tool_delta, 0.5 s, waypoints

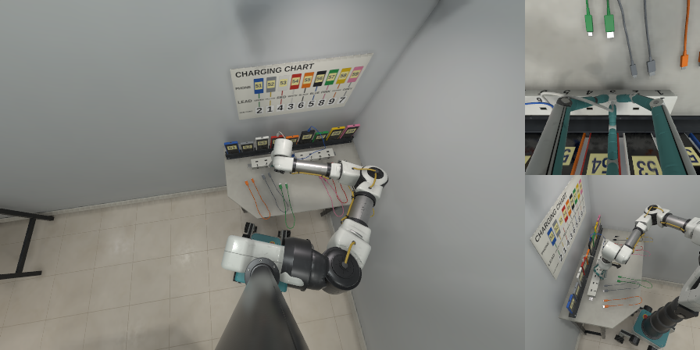R 76 1026 472, -3 97 22, -93 -11 35, 13, tips 0 -14 199, 11 8 199, -9 5 198. Base. Camera 1080, 0 93 36, 100 0 0

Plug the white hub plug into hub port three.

R498502498486476500488t500504499i495495498m500500500 B500500500
